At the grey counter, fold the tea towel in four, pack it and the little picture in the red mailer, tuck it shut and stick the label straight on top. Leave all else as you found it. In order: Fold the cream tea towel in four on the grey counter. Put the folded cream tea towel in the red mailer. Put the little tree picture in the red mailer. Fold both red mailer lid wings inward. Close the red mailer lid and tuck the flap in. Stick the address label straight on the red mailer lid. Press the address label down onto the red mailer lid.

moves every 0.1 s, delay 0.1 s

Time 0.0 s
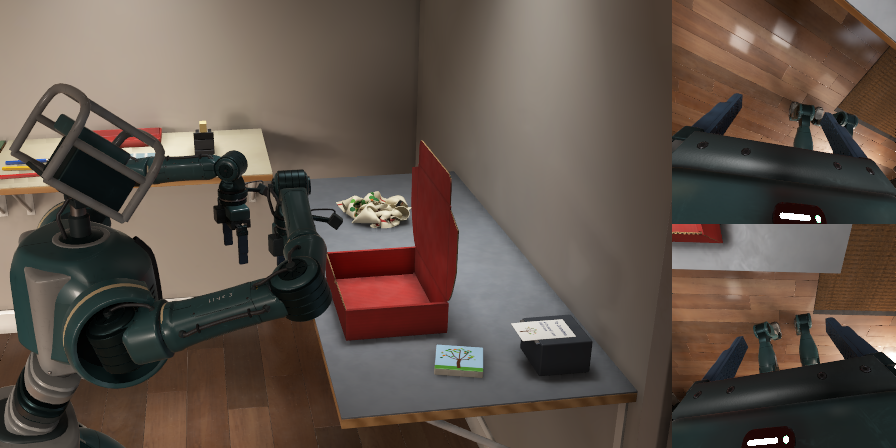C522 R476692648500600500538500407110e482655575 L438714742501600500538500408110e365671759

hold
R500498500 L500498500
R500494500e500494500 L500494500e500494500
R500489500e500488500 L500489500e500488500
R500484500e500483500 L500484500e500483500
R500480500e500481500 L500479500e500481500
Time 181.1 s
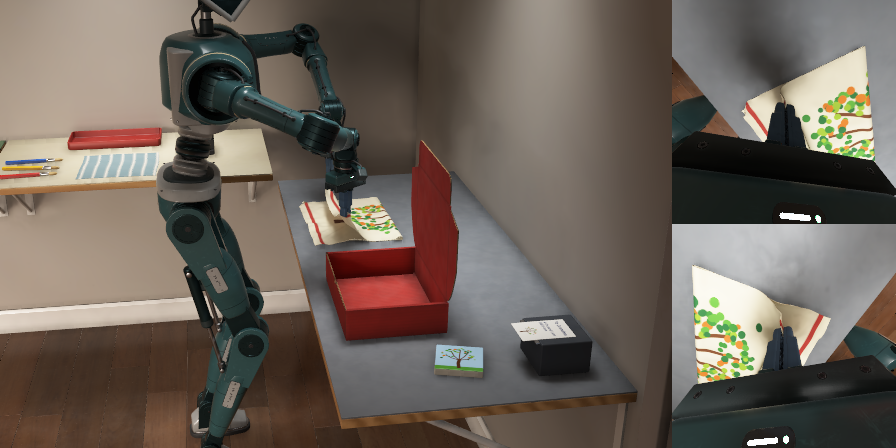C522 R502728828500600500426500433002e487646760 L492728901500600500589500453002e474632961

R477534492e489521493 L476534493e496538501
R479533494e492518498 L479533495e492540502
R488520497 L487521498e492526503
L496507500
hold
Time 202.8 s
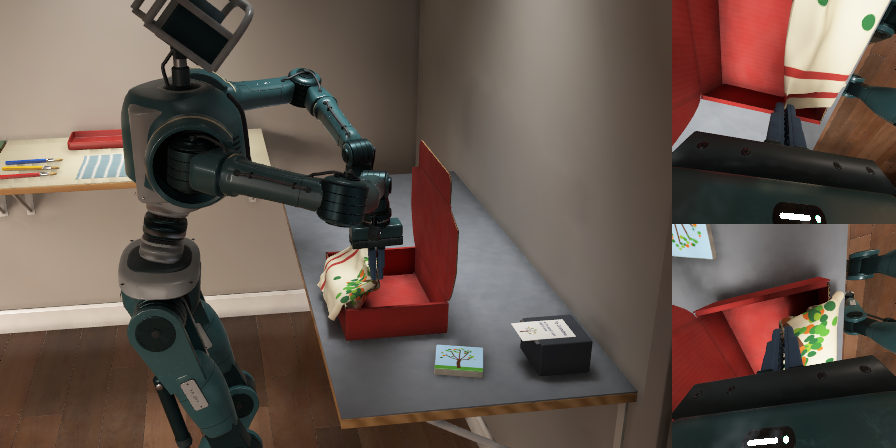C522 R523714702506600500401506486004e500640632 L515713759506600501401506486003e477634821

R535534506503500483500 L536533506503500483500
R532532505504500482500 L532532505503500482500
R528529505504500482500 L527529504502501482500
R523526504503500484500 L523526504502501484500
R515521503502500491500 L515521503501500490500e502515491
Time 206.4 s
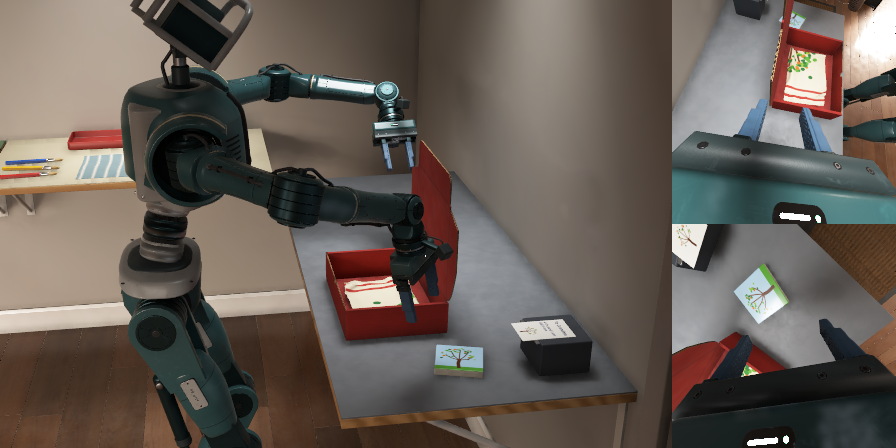C522 R543707654519598502451511413099e481628604 L541678793512566426401501486045e460635838

R533532509495478505500
R533533512495478506500
R525525510497484504500
R511511505499493501500
hold
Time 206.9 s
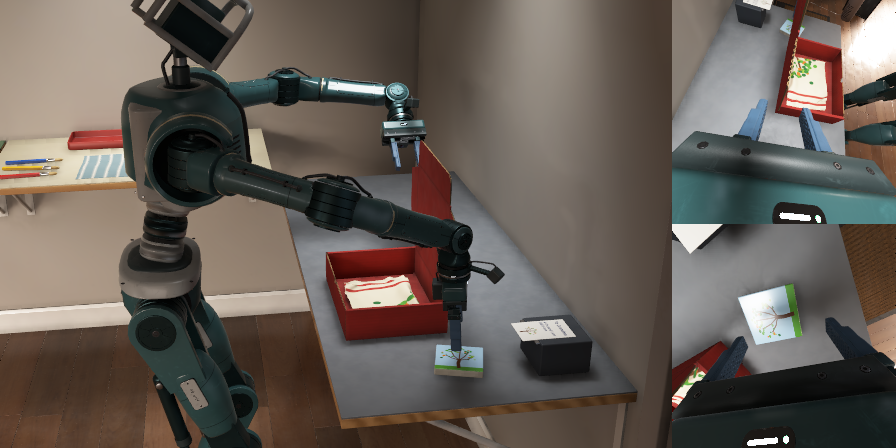C522 R561723657508600499487500401110e496639624 L545678793511564424401500486045e464636835

hold
R500503501
R501516504500501500500
R502528508500502500500
R502530511500502500500
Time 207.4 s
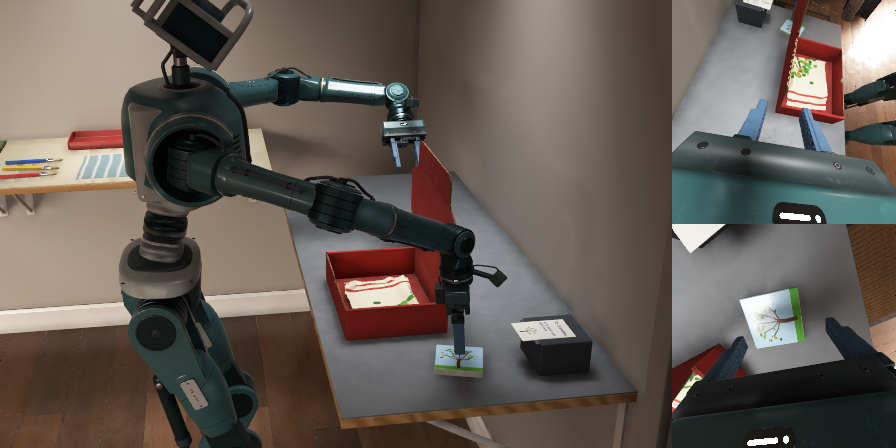C522 R561726658508600499487500401110e497640625 L545678793511564424401500486045e464636835

R503527510500502500500
R502526506
R500525502
R500515500
hold
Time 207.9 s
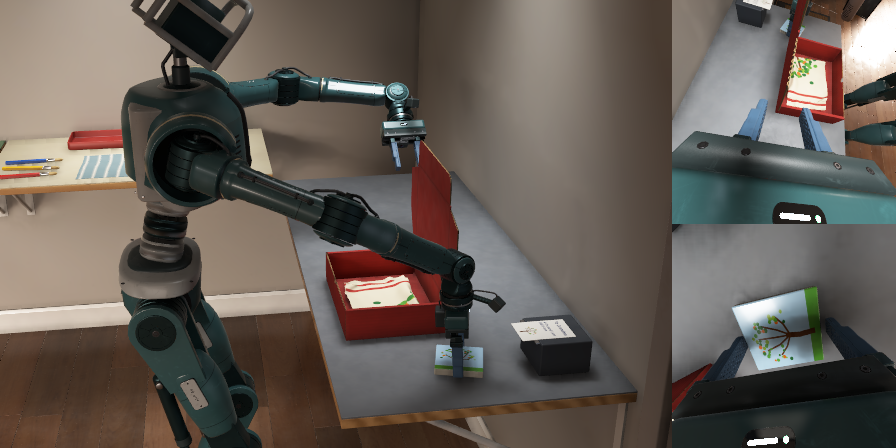C522 R562742662508600499484500401110e499650634 L545678793511564424401500486045e464636835

R500503500
R500503500500500499472
hold
hold
hold
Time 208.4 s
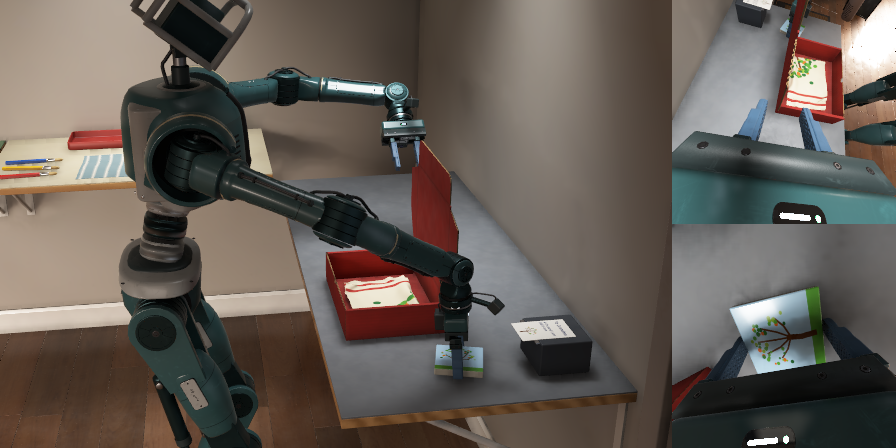C522 R562742662509600498484500401100e499651634 L545678793511564424401500486045e464636835

hold
hold
R500494499
R499484497500501500500
R496469488501507501500
R490460479501514501500
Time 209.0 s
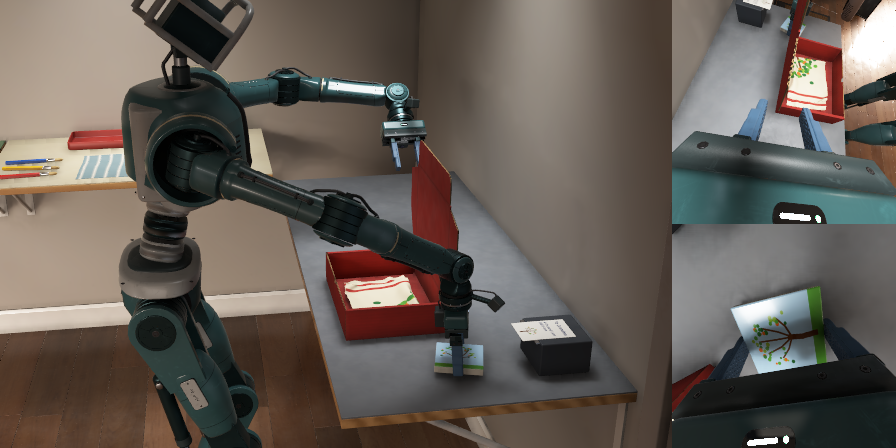C522 R562739661509600498483500401099e498648632 L545678793511564424401500486045e464636835

R482455482500517501500e489466467
R475455492500518501500
R469459504500518501500
R464466514500518501500
R462479526500518502500
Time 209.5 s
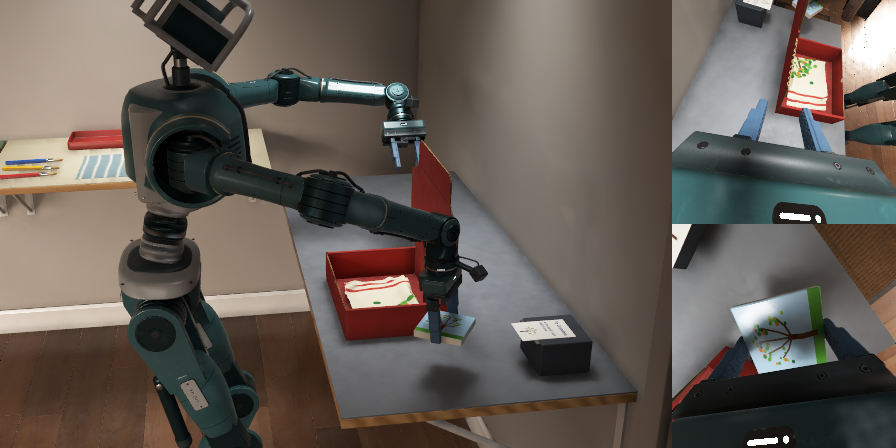C522 R549715657508600496451501413099e490630614 L545677793511564424401500486045e463636835

R463490535500517502500
R468496542500517501500
R474498546500518500500e515497523
R480500550500518501500e519497532
R487501552500517501500
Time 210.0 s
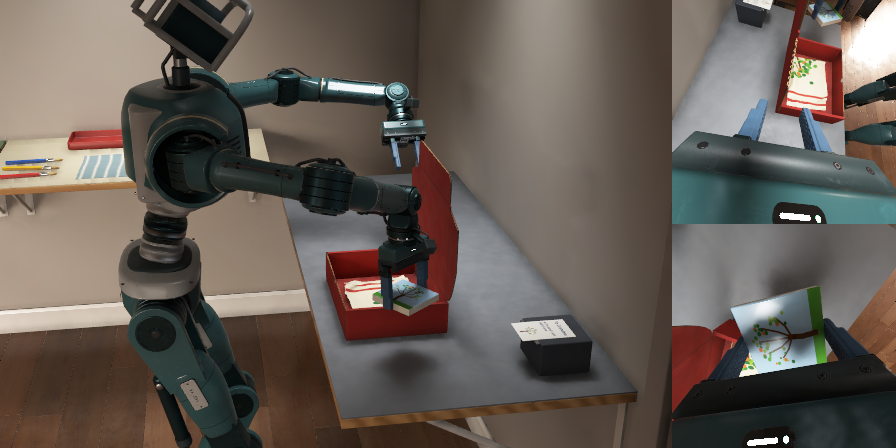C522 R532710679505600494425500434099e496628623 L545677793511564424401500486045e464636835

R490502552500517500500
R491502552500518499500
R491502552500518500500
R492502552500517500500
R492503552500517500500
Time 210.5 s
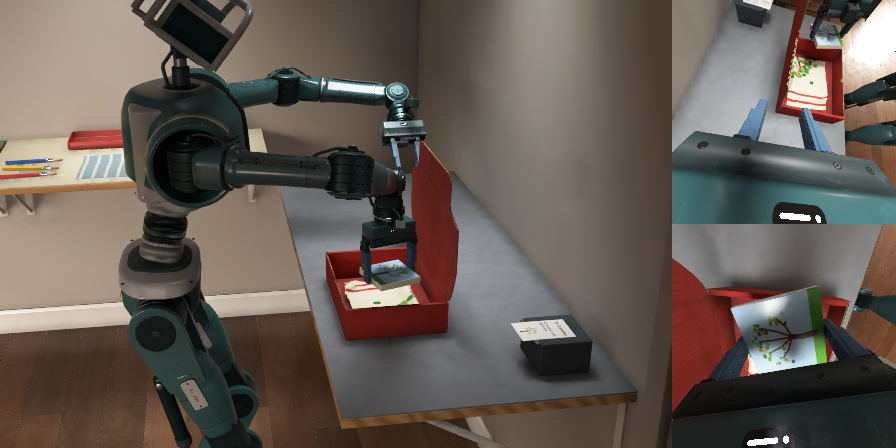C522 R527711705503600492408499460099e504630642 L545678793511564424401500486045e464636835

R492506551500517499500
R493519543500513499500
R494533532500507500500e497520536
R497545517500503500500
R499550505
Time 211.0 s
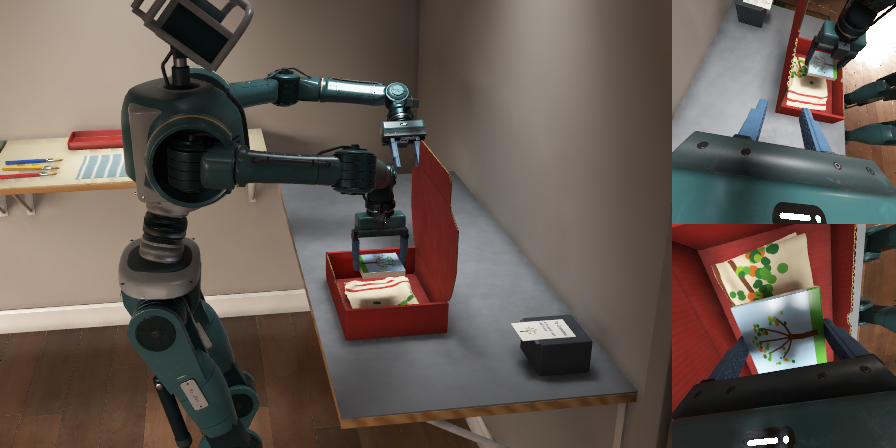C522 R523720730501600491401499485099e505638667 L545678793511564424401500486045e463636835

R500545499
R501534498
R500518499
R500505499500500499511
hold
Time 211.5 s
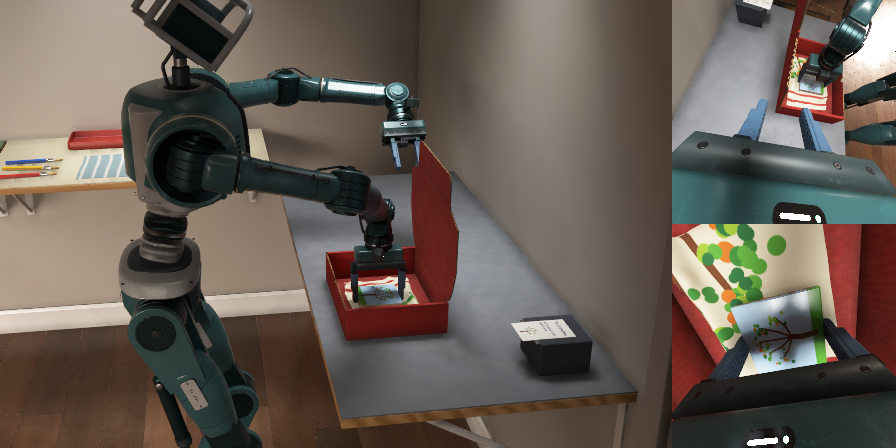C522 R523740731501600491401500486100e503650673 L545678793511564424401500486045e463636835

R501500499500500500500
hold
R500500500
hold
hold
R500478500
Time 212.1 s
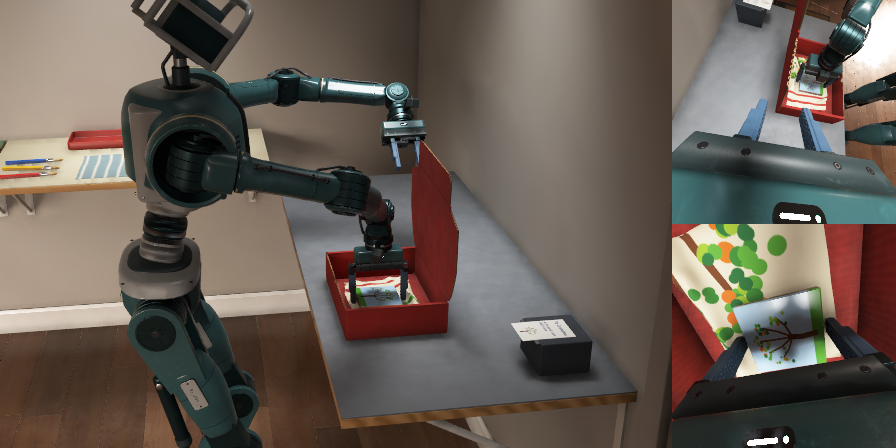C522 R523740731501600491401500486110e503650673 L545678793511564424401500486045e464636835

R500456500
R501448500
R501450497
R504454489502500501500
R508459478504500501460
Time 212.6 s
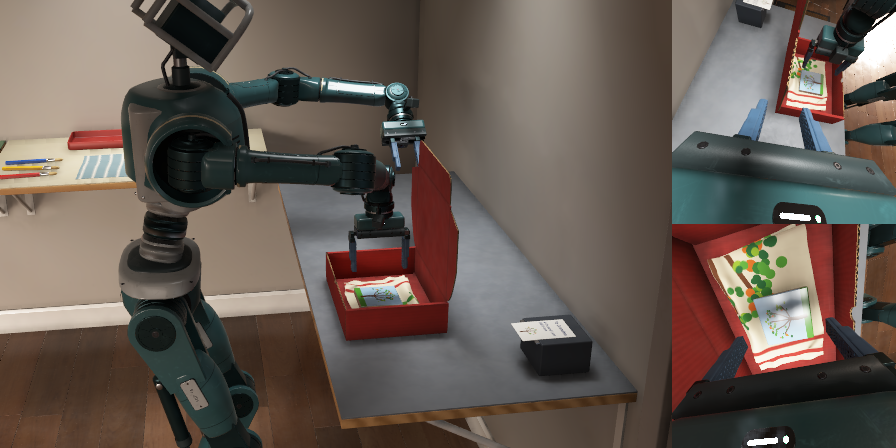C522 R524714729501600493401500486110e506635664 L545678793511564424401500486045e464636835

R511466469509500502460
R512473464515500503460
R513478461518500503460
R514479460518500503460
R514480460518500503467e477502442
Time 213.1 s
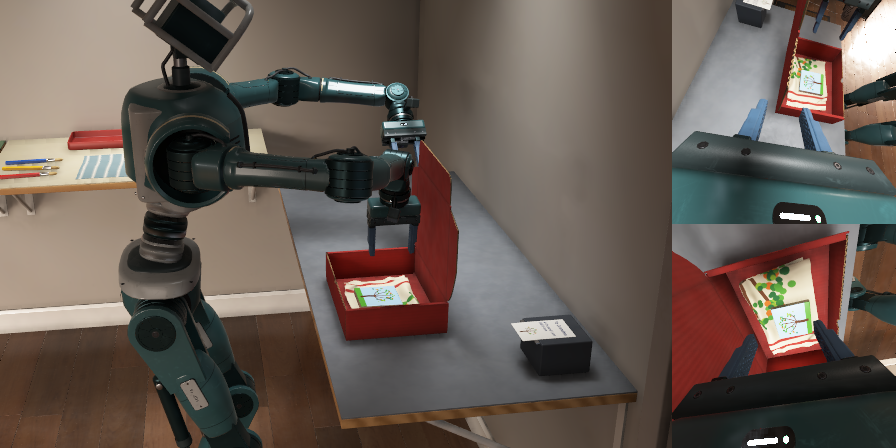C522 R530700711498599517401500486074e503630638 L545678793511564424401500486045e464636835

R514480459518500503500e474503448
R514480459518500503500
R515480459518501503500
R516479460517500503500
R520479462517500503500
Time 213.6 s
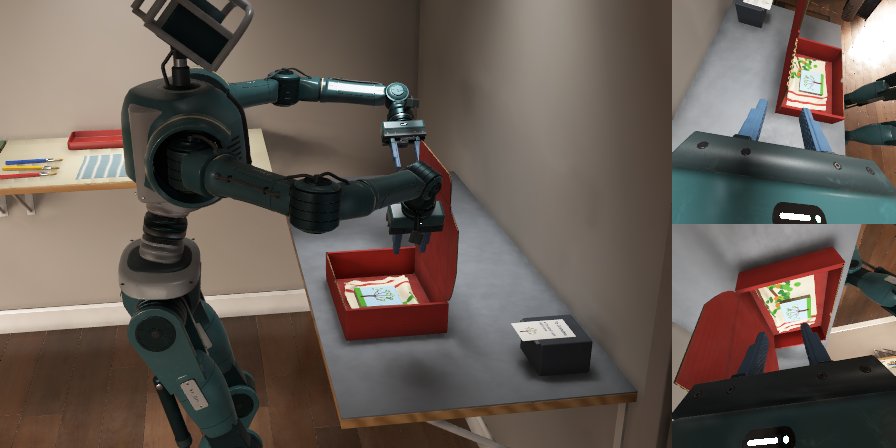C522 R537688688494587550401500487046e488633611 L545678793511564424401500486045e463636835

R528480470518500503500
R537482479517500503500
R544487493514500503500
R545492504511500502500
R529496506
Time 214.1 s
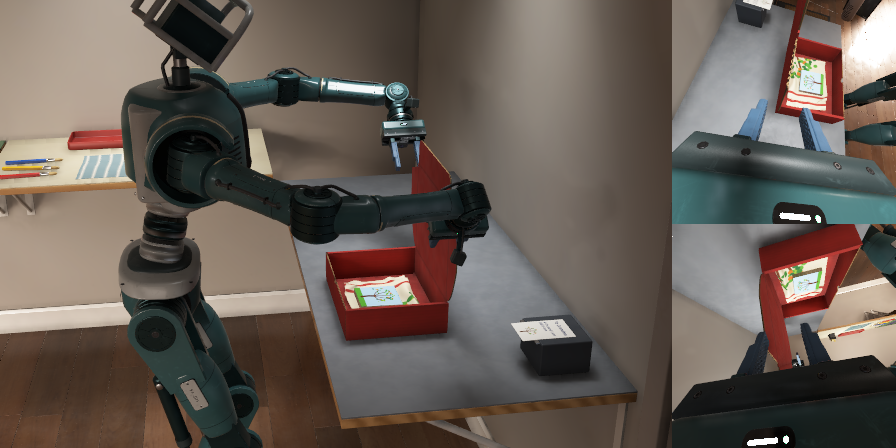C522 R559678677489565575401500486046e492639616 L545678793511564424401500486045e463636835

R510499503501500500500
hold
hold
hold
hold
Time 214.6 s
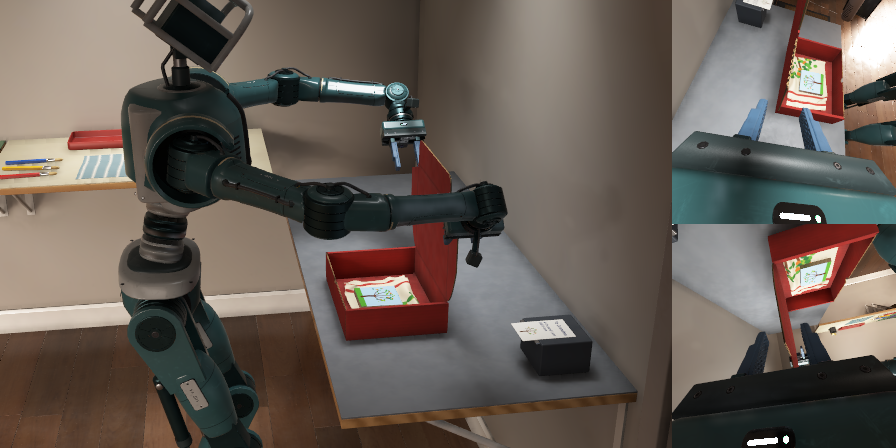C522 R561678678489564576401500486046e493639619 L545678793511564424401500486045e463636835

R499510509500500500490 L502509489500500500490
R498519519 L505519478e507505494
R498523522 L507523474
R498520520 L507521477
R498513513 L503513486
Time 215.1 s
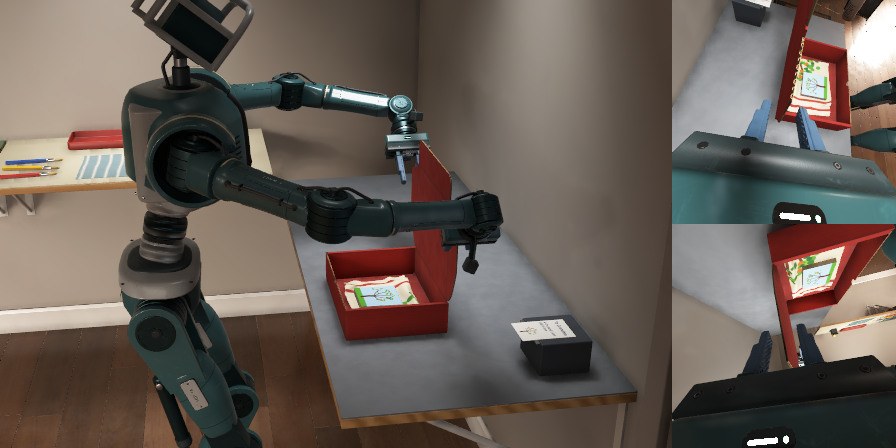C522 R560687686489564576401500486036e495643622 L547687783511564424401500486035e467640832

L501503496500500500500
hold
R500500500500501500464 L500500500500500500464
L500500500
R500500499500500500500
